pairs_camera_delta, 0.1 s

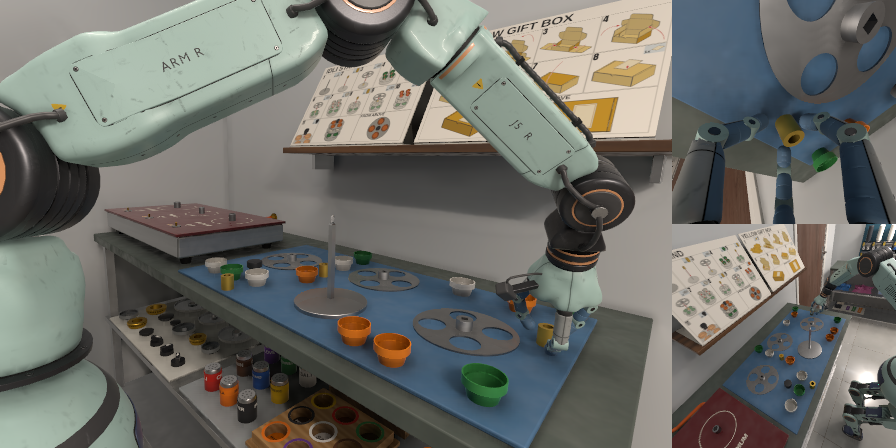R 338 171 566, 13 83 54, 34 -55 77, 42, tips 0 -29 147, 25 15 147, -25 14 146. Base. Camera 291, 2 -99 -17

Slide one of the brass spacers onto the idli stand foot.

position x=+1 y=+2 z=+0 rotation rx=+0.0 ry=+0.1 rz=-0.1 index index_x=+0 index_y=+0 index_z=-1 middle middle_x=+0 middle_y=+0 middle_z=+0 | base forward=+0 left=+0 turn_left=+0.0
